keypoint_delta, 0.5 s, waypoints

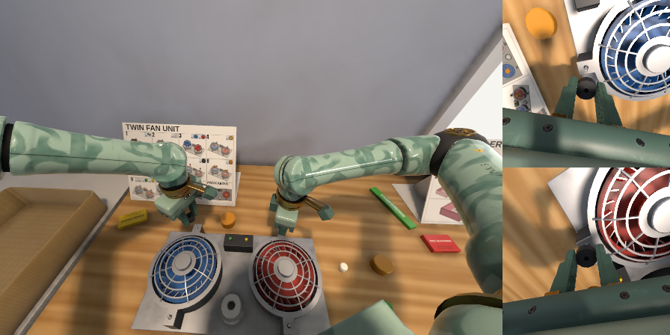R 93 471 267, 0 100 0, -31 0 -95, 27. L -175 449 283, 0 100 0, -47 0 -88, 25. Base. Camera 1384, 0 67 74, 100 0 0

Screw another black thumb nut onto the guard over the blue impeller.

R500501500492499475508499525 L507523498515500522486500480 B500500500
